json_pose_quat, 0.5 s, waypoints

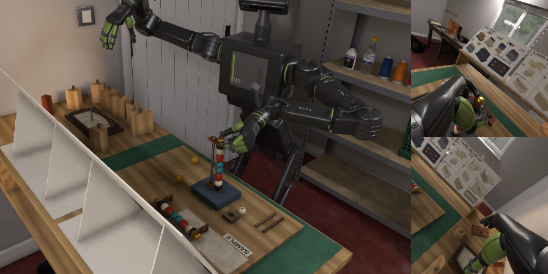R 417 -364 402, 0 0 -100, 100 0 0, 96, tips 15 -12 123, 21 106 124, 4 106 125, -13 107 122, -28 104 102. L 507 158 220, 63 -65 -43, -72 -69 -1, 8, tips 18 -30 107, 18 -63 108, 6 -44 69, -10 -41 61, -21 -40 55. Base. Camera 1345 712 817, -70 -51 -50, -61 79 5
{"right": {"position": [0.417, -0.364, 0.402], "rotation": [0.001, -0.707, -0.707, 0.001], "gripper": 0.096, "thumb": [0.015, -0.012, 0.123], "index": [0.021, 0.106, 0.124], "middle": [0.004, 0.106, 0.125], "ring": [-0.013, 0.107, 0.122], "little": [-0.028, 0.104, 0.102]}, "left": {"position": [0.507, 0.158, 0.220], "rotation": [0.205, 0.776, -0.335, 0.493], "gripper": 0.008, "thumb": [0.018, -0.030, 0.107], "index": [0.018, -0.063, 0.108], "middle": [0.006, -0.044, 0.069], "ring": [-0.010, -0.041, 0.061], "little": [-0.021, -0.040, 0.055]}, "base": [0.000, 0.000, 0.000]}

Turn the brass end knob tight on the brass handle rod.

{"right": {"rotation": [0.001, -0.707, -0.707, 0.002]}, "left": {"position": [0.506, 0.157, 0.219], "rotation": [0.221, 0.765, -0.361, 0.485], "gripper": 0.000, "thumb": [0.021, -0.053, 0.093], "index": [0.023, -0.040, 0.093], "middle": [0.006, -0.045, 0.064], "ring": [-0.010, -0.042, 0.057], "little": [-0.021, -0.041, 0.051]}}
